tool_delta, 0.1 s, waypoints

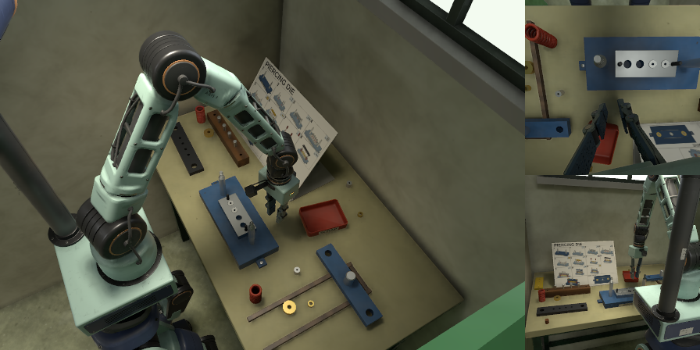R 56 995 609, 0 100 1, -68 -1 73, 25. Base. Camera 1099, 1 80 60, 100 -2 0

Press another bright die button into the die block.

R485477500501501499500 B500500500
